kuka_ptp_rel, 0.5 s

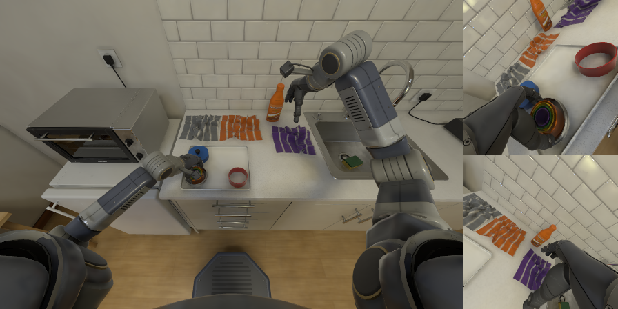R joints 37 77 -50 90 50 -98 32, 577 -215 1210, 0 0 -100, 100 0 0, 96, tips 15 -12 123, 21 106 124, 4 106 125, -13 107 122, -28 104 102. L joints 66 48 -96 109 34 -64 24, 467 161 953, 0 0 -100, -94 35 0, 67, tips 15 -5 124, 24 -87 125, 7 -88 125, -10 -42 56, -22 -41 51. Torso joints 685. Base. Head 0 52. Camera 109 0 1540, 62 0 -78, 0 -100 0

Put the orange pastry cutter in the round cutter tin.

L: GRIP(82.3)
L: SET_thumb({thumb_x 0.0, thumb_y 11.5, thumb_z 0.0})
L: SET_index({index_x 0.4, index_y -9.6, index_z -0.3})
L: SET_middle({middle_x 0.0, middle_y -8.3, middle_z -0.2})
L: SET_ring({ring_x 0.5, ring_y 1.5, ring_z 1.9})
L: SET_little({little_x -0.1, little_y 1.6, little_z 1.7})
